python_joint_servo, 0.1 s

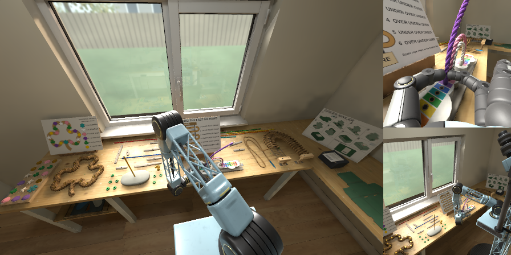R joints -26 67 6 125 -89 92 -78, 545 -24 66, 46 -88 -6, -89 -46 1, 2, tips 0 -15 159, 30 116 164, 0 11 161, -30 116 164. Torso joints 505. Base. Camera 22 188 906, 75 -14 -64, -19 -98 0
arm.servo_j([-0.449, 1.173, 0.099, 2.188, -1.559, 1.600, -1.360])
arm.gripper.move(0.002)
arm.move_thumb(0.000, -0.015, 0.159)
arm.move_index(0.030, 0.116, 0.164)
arm.move_middle(0.000, 0.011, 0.161)
arm.move_ring(-0.030, 0.116, 0.164)
torso.move(0.505)
base.move(0.000, 0.000, 0.000)

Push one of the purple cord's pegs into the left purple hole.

arm.servo_j([-0.448, 1.180, 0.098, 2.184, -1.562, 1.596, -1.359])
arm.gripper.move(0.000)
arm.move_thumb(0.000, -0.009, 0.156)
arm.move_index(0.030, 0.120, 0.161)
arm.move_middle(0.000, 0.002, 0.157)
